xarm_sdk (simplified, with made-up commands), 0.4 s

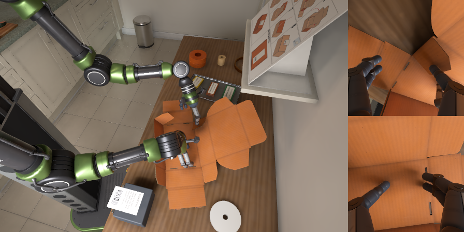R 556 -81 19, 33 -6 -94, -5 -100 4, 67, tips 0 -43 142, 12 41 143, -12 42 143. L 592 114 54, 2 -5 -100, 41 -91 6, 101, tips 0 60 145, 12 -59 147, -12 -59 147. Base. Camera 489 -457 812, 2 60 -80, 99 -9 -4
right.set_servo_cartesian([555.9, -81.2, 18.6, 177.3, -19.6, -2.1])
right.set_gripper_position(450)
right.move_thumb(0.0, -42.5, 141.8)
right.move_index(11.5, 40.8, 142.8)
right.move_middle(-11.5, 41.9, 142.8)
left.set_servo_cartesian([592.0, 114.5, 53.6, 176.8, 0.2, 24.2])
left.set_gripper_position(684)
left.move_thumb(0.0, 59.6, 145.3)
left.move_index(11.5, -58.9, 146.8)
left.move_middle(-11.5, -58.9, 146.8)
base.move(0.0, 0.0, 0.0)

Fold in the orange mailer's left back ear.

right.set_servo_cartesian([552.8, -82.8, 8.8, 176.9, -19.1, -1.7])
right.set_gripper_position(349)
right.move_thumb(0.0, -40.4, 142.3)
right.move_index(11.5, 41.5, 143.4)
right.move_middle(-11.5, 36.9, 143.8)
left.set_servo_cartesian([568.6, 116.3, 50.8, 177.0, -0.2, 22.7])
left.set_gripper_position(694)
left.move_thumb(0.0, 60.2, 145.4)
left.move_index(11.5, -59.1, 146.7)
left.move_middle(-11.5, -59.1, 146.7)
base.move(-0.1, 0.0, 0.0)
